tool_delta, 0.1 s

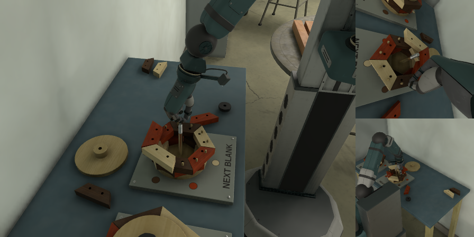R 14 516 583, 21 93 29, -80 34 -50, 0, tips 15 42 123, 17 52 124, 6 44 72. Base. Camera 631, -1 66 75, 100 1 0

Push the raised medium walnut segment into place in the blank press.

R500500501500500500500t501496502i499505501m500500501 B500500500
